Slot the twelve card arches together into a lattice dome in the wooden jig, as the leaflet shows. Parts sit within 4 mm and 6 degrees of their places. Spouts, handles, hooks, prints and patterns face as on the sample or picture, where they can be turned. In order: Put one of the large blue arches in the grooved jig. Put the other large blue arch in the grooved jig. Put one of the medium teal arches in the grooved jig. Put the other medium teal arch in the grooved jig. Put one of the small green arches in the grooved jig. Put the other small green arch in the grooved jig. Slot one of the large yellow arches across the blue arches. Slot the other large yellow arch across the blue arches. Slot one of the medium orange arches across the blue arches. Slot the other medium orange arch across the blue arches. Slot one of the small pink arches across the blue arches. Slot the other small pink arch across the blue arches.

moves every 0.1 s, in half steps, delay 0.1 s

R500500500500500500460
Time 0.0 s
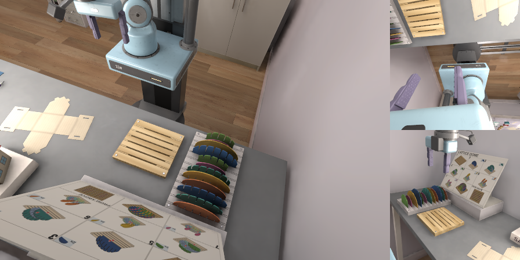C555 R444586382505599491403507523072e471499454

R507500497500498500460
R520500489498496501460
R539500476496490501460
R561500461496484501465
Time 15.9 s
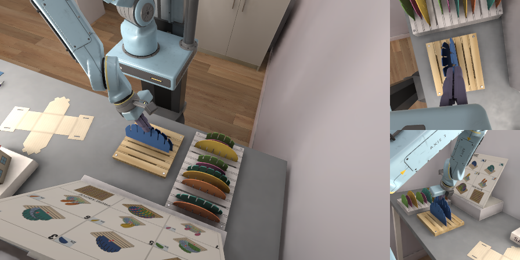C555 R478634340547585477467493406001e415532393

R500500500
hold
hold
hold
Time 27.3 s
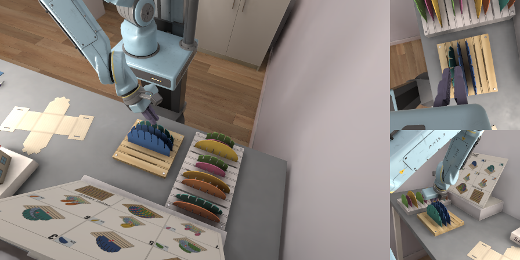C555 R483634347552582476466494406008e415531394

R552500419502500499500e531536449
R555500412503500497500e537540447
R555500412
R556500413502500499500
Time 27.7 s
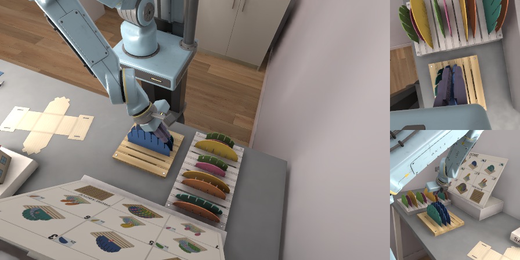C555 R494634329553582477466496406008e422537385

R556500413503500497500
R556500413
R555500412500500497500
R555500412500500497500e550560454
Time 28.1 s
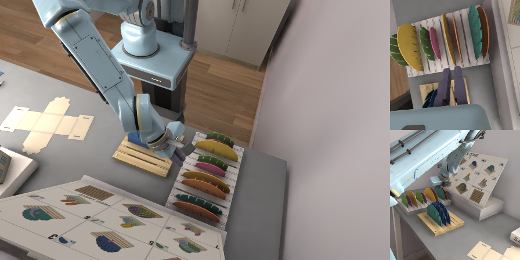C555 R507634310554582479466498406008e432547374

R553500416500500497500e553562457
R551500420e558560463
R541506436502500499500
R523514461
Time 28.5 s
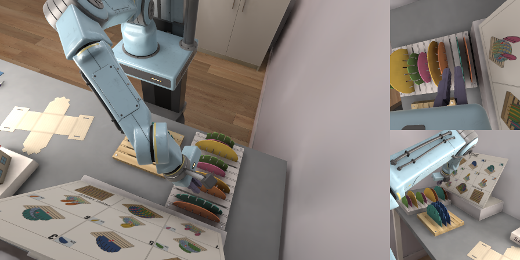C555 R518634292555581480467499406008e444560365

R510514481
R505508493
hold
hold
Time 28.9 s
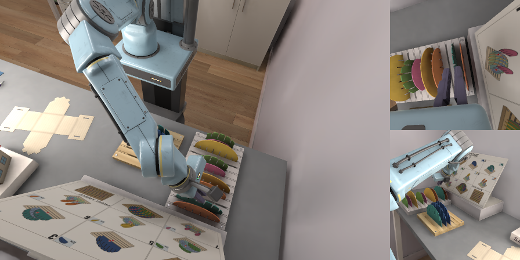C555 R520637288555581480467500406008e449566362

hold
R498512501
R498526501
R500528503
R503520503
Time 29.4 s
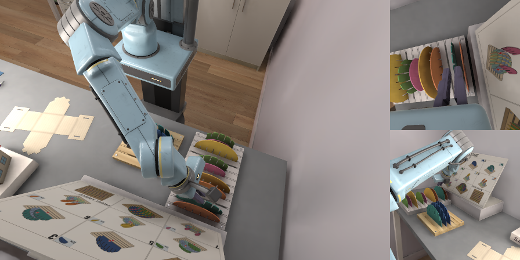C555 R520639289555581480467500406008e449568361

R502512506
R502510506
R501506504
hold
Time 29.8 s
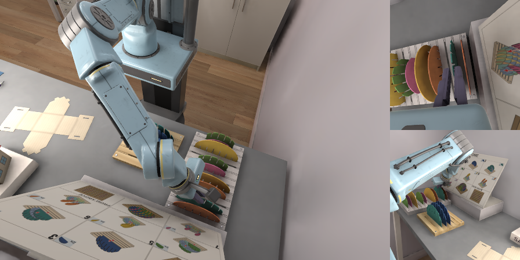C555 R521643290555581480467500406008e449569361

R500502500
R500502500498500501492
hold
hold
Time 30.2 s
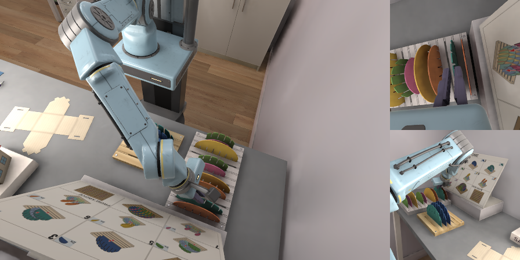C555 R521643290555581480467499406007e449569361

hold
hold
hold
R500498500
R500492500
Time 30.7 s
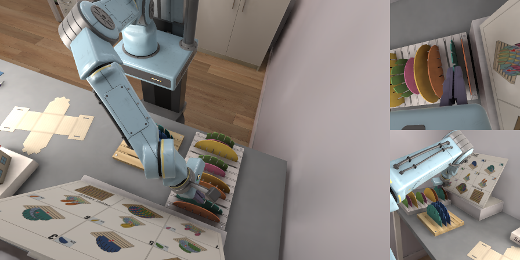C555 R521643290555581480466499406001e449569361

R500484500
R500474500
R496466501
R484456505
